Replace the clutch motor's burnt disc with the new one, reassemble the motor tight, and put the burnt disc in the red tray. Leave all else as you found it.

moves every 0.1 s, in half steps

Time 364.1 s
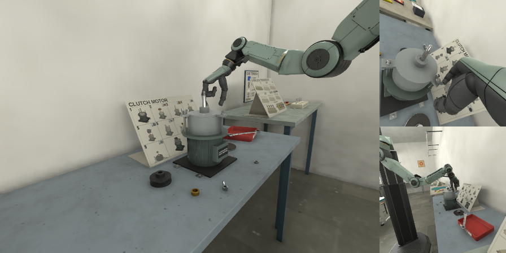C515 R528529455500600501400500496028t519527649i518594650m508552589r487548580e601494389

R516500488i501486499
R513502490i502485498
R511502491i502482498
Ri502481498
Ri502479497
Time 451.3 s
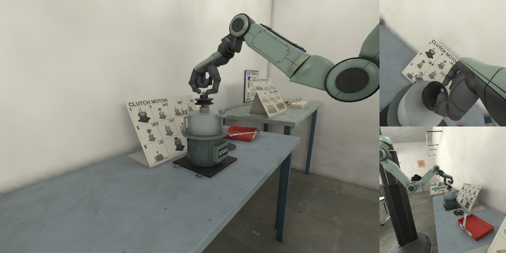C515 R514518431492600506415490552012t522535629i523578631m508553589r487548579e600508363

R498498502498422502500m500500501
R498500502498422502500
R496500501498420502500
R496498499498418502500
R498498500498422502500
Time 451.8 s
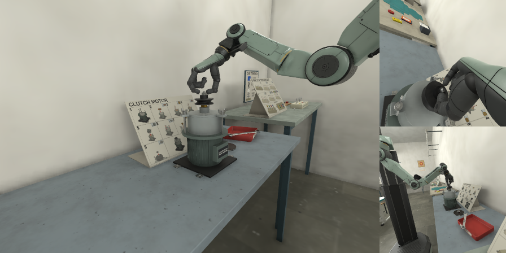C515 R513518431490599499403490479011t522535629i523578631m508552589r487548579e597499379

R498498500498428500500
R498498498498430500500
R498496498498436500500
R500498498498444500500
R498498498498448500500
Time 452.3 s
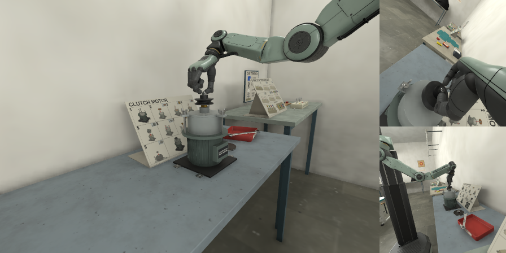C515 R513518430492599492433489427011t522535629i523578631m508552589r487548579e587482393

R498498498500454498500
R500498500500474498500
hold
R502498500500500500500
hold
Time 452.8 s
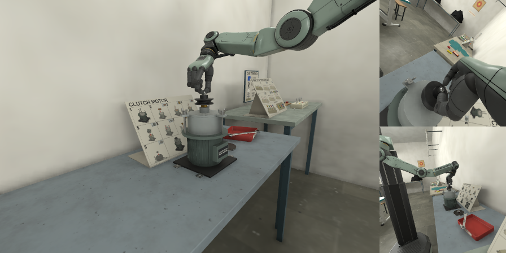C515 R513518430494599491446489417011t522535629i523578631m508552589r487548579e582472397

Rt500502500i500498500
Rt501504500i501495500
hold
Rt500503500i500495500
Rt500497500i500495500
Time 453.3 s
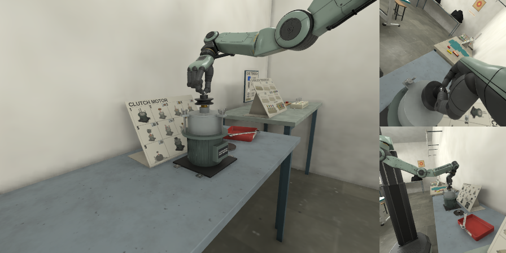C515 R513518430494599491446489417005t522538629i524572631m508552589r487548579e582472397

Ri501495500
Rt500498500i500499500
Rt500503499i500498498m500500499r500500499
Rt500504498i500497498m500500497r500501497
Rt500504498m500500496r500500497
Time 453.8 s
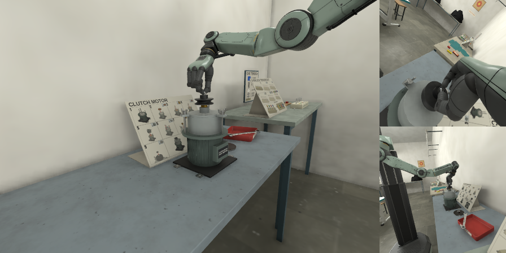C515 R513518430494599491446490417004t522538628i524569630m508553587r487549577e582472397

R502500500500506500500t500503499i500496499m500500496r500500497
R502500500500524500500i501496499m500500497r500500497
R502500500500542500500t501503499i501495498m500500497
R502502502500550500500t501504499m500500497r500501498
R502502502500556502500t501506498i501494497m500500497r500501498
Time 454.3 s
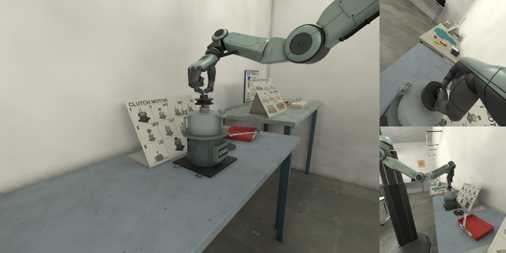C515 R513518430493600493425490434004t522538628i525569631m508553582r487549574e588483392

R502502500500562502500i501493497m500500497r500501497
R502502500500566500500t500507498r500501497
R502502500500570500500t501507498i502492496m500501498
R502502500500576500500t501508497m500501498r500501498
R502502498500582500500i502491495m500501497r500501498
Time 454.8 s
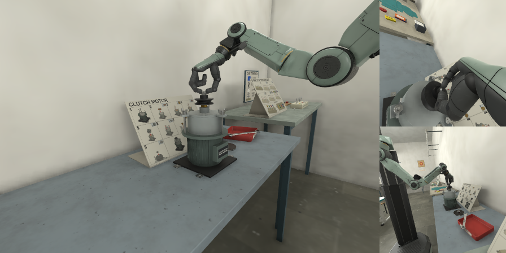C515 R513518431490600500400490501004t522538629i525569631m508554578r487551569e597500378

R502502498500582502500
R502502496502580500500
R501502496502578500500
R501502496502576500500
R499502496502576500500
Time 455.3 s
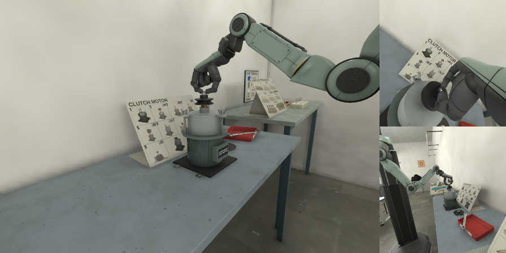C515 R515518431492599507428490569004t522538629i525569631m508554576r487552568e600508363

R499502496500578500500
R499502496500578498500
R497502496502580498500
R497502496502582498500
R497502496500576498500
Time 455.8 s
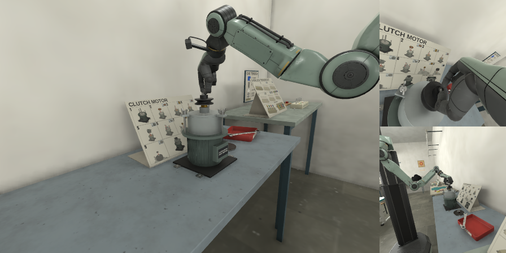C515 R515518431499599510495490599004t522538629i525569631m508554576r487552568e589505357

R494500497500546498500
R496500499502516498500
hold
hold
R496502499500494500500t503507498i500493496r500500499
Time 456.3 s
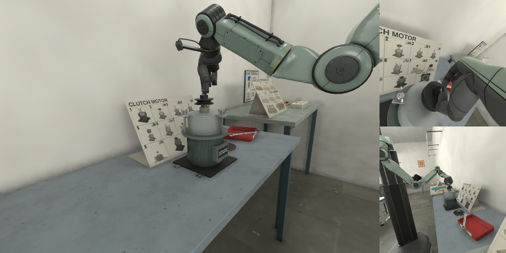C515 R515518430501599511508489599005t520538629i525569631m508554576r487552568e584502357

R496502499500490500500t501502500i500498499
R498502500500490500500t500499500i501500500r500500501
R498500500500490500500i501501500r500500501
R498494500t500498500
R500486500t500498500i500502500
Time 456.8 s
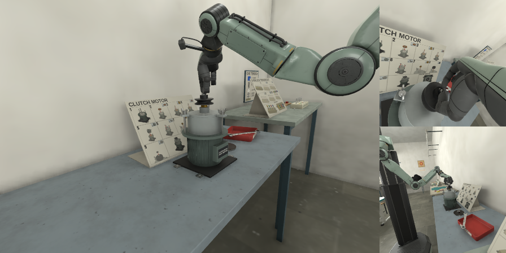C515 R515517430500599511500489599006t520537629i526570631m508554576r487552569e586503357

R500480500t501496500i499507500m500499506r500498505
R500478500t501495500i498509499m500498509r500499506
R500468500t501497500m500498509r500499507
R500464500t501500500m500500506r500499506
R500476500m500501504
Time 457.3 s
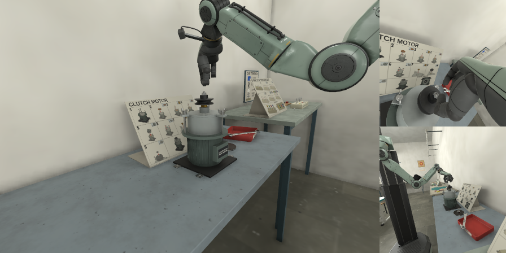C515 R515509431500599511500489599014t522533628i524579630m508552587r487549578e583501359

hold
Rr500499501
hold
Ri500500501
Rt501497505i499505507m499500505
Rt501485516i500519517m498502525
Rt500471520i503534518m498527549
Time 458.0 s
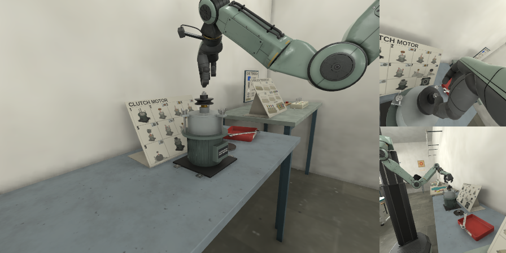C515 R515509431500599511500489599031t523523641i523594645m507553608r487548579e583501359

Rt500465513i507536509m501564551
Rt498470503i505520502m502560531
Rt497483499i504508499m502541509
Ri502503499m501518500
hold
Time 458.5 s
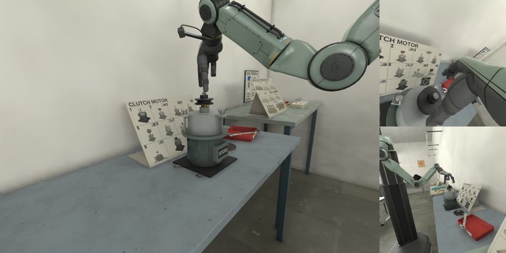C515 R515509431500599511500489599115t520488648i530623650m508624650r487548579e583501359

R503500504t500502500i501499500m500499499
R525500525498498500500t500505501i501496500m500493500
R548504551498494500500t500508501i501494500m500490500
R558516564500494502500t499510500i500494498m500489500
R560530564500494502500t499511500m500489500
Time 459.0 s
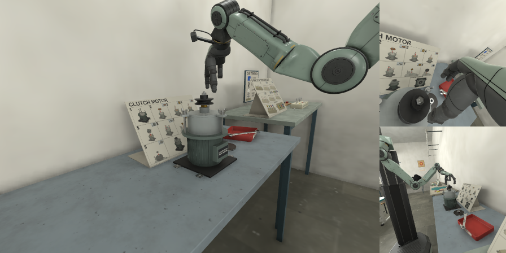C515 R523511440499600510497490599098t520497649i531613651m508614650r487548579e588503363

R559536560498494500500t500510500i500495499m500489500
R555536558500494500500t500510500i500493500m500490500
R555540560500494500500t500511500i500491500m500490500
R557542560500494502500t500511500i500490500m500490500
R557544558500494502500t500510500i500490500m500489500
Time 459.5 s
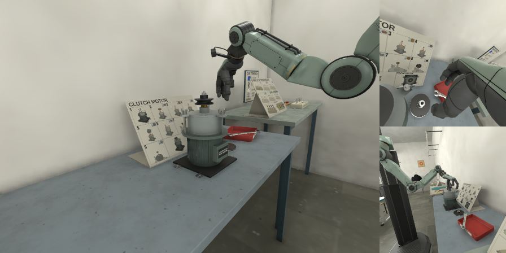C515 R541523458498600508490492599063t519515649i530600650m508595650r487548579e600507367

R555546558500496500500t500510500i500489500m500489500
R553544557500496500500t500509500i500489500m500489500
R553546555500494502500t500509500i500489500m500495500
R553548555500494502500t500509500i500490500m500495500
R553550555500494500500t500503499i500498499m500496499
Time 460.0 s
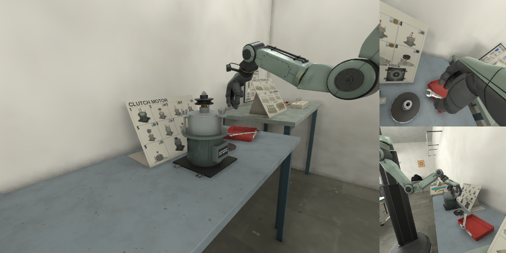C515 R556536474498600506485494599034t519529649i530582650m508582650r487548579e609508372

R551550555500494500500t501515496i499493498m499489497r500501498
R549552555500494502500t500501500i500498500m500499500r500500501
R550554553502494502500t500501500i500500501m500500501r500500501
R550556553502496500500t501512497i500494499m500495498r500500498
R548556551500496500500t500498501i501500500m500502500r499500500
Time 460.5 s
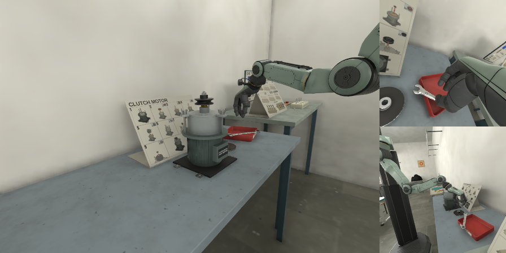C515 R570551489497600505480494598016t520541646i530577649m508575648r487549578e615507378

R544558548500494500500m500504501r500500501
R539558541500494500500i500503501
R532552534502496502500
R521544525502496502500
R514536516
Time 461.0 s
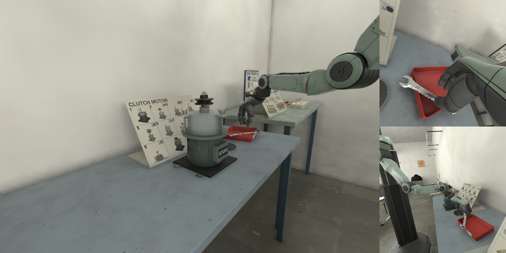C515 R579565499496600504475495597029t519532649i530580650m508580650r487548580e619502386

R507528509
R505524505500498500500
R502522502
R500520500
R500512498
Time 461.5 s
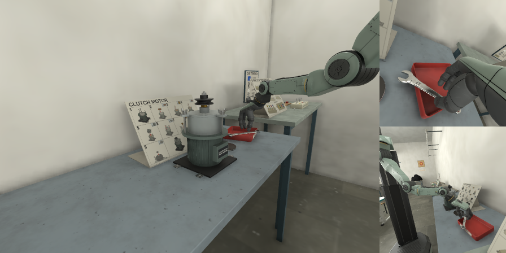C515 R579572499496600504474495596029t519532649i530580650m508580650r487548580e619501388

hold
hold
R492502497
R486502496500502500500
R488500498
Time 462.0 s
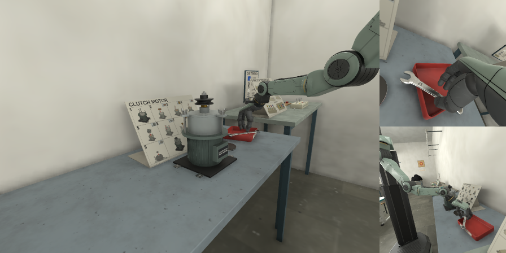C515 R578572499496600504475495597029t519532649i530580650m508580650r487548580e618501388

R496500499
hold
hold
R500510498
R500520498
R500522498
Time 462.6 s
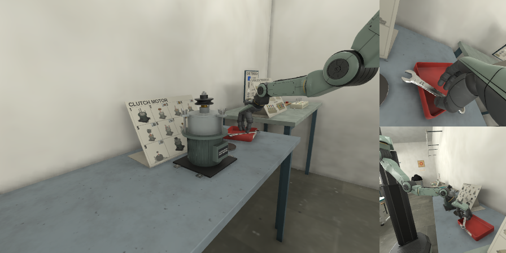C515 R578575499496600504475495597029t519532649i530580650m508580650r487548580e618500388

R500518500500502500500
R500514500
R500510500
R500506500
hold
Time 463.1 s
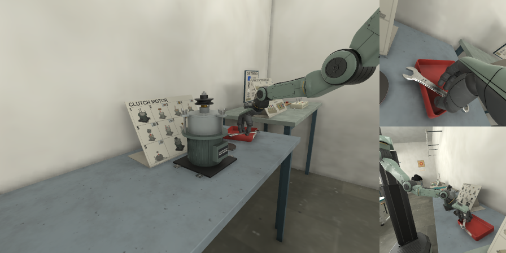C515 R578578499496600504476495597029t519532649i530580650m508580650r487548580e618500389

hold
hold
Rt500504500i500497500m500497500
Rt500506500i500496500m500496500
Ri500496500m500495500
Rt500504500i500496500m500495500
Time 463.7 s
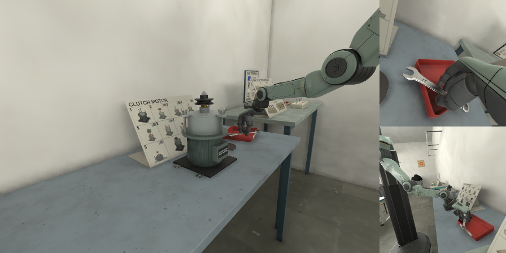C515 R578578499496600504476495597019t519538649i530576650m508576650r487548580e618500389

Rt500504500i500496500m500495500
Rt500504500i500495500m500495500
Rt500500499i501500500m500499500
R500500500t501514495i499494498m500494497r500500498
Rt503529489i498487495m499487494r500500496
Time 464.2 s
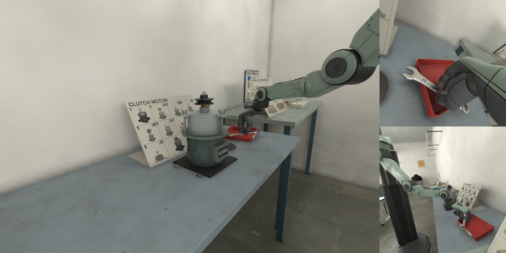C515 R578578499496600504476495597013t520541648i531573650m508572650r487548579e618500389

Rt505538483i497481493m499482491
Rr500500496
Rm499481491r500500497
R500494500r500500497
R500490500r500501497
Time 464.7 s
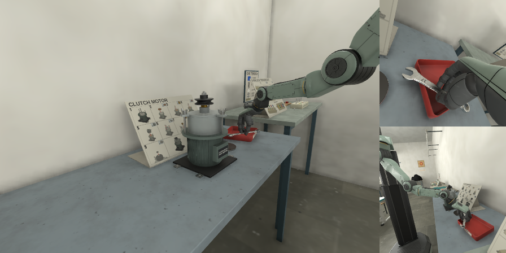C515 R578578499496600504476495597011t520542648i531572650m510572650r487549573e618500389

R500488500
R500488500i496481492r500501497
R500488500
R500490500r500501497
R500492500
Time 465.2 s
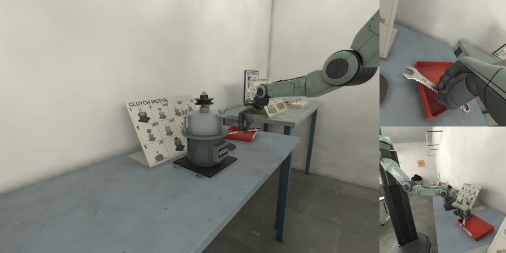C515 R578575499496600504476495597011t520542648i530572650m510572650r487550568e618500389

hold
Rr500501499
hold
hold
R500484500
R498468498500498500500
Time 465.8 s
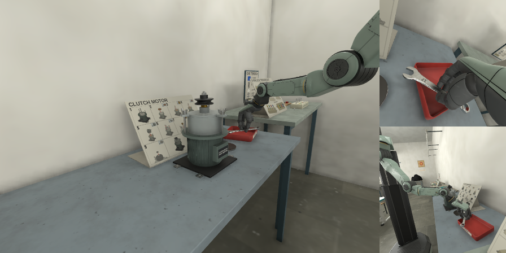C515 R578574499496600504476495597011t520542648i530572650m510572650r487551567e618501388

R495456493500494500500
R491448489500490500500
R478430481500484500500
R464418467500480500500
R455412458500478500500
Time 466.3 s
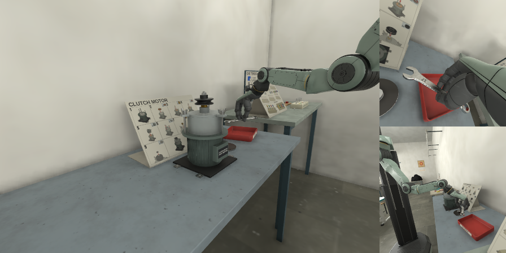C515 R572557494495600505464494593011t520542648i530572650m510572650r487551567e618504384

R452414453498476500500
R446418451498476500500
R444420448498476500500
R442422446498476500500
R440424446498476500500
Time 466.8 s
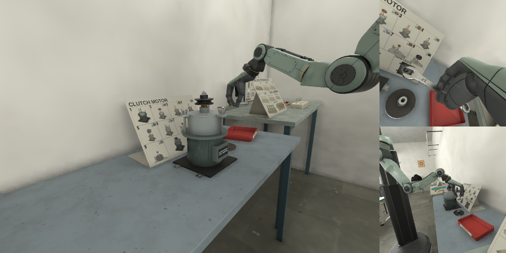C515 R556532479495600504443494582011t520542648i530572650m510572650r487551567e615505380

R439428444498476500500
R437430443498476502500
R435432441498476502500
R437438441498478500500
R446452449498482500500t505535484m497481490
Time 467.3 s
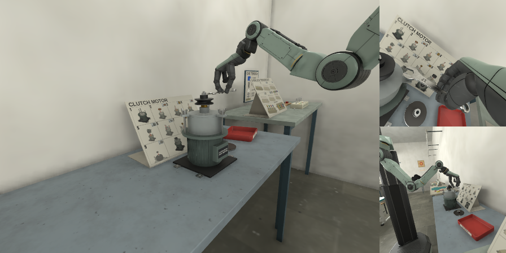C515 R539514463494600503427494568011t520542648i530572650m509572650r487551567e607502381

R457468460498486500500
R467482472498490500500
R477496479498492502500
R487508488
R497514496498498500500
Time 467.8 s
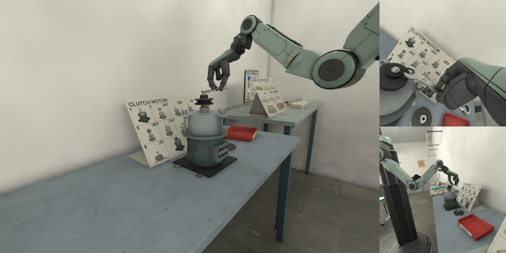C515 R532512457494600501422495562011t520542648i530573650m507571649r487551567e603501380

R500510498
hold
hold
R500498500
R500498500500498502500
R494500501500492502500
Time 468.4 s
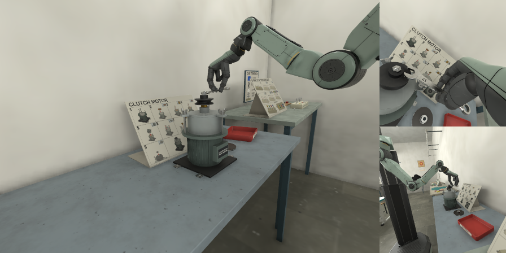C515 R532514457494600500421495561011t520542648i530573650m507571649r487551567e604502380

R489500505498484502500t504536484m500482491
R487500504496482503500
R490502503498482504500
R492502497
R495498491
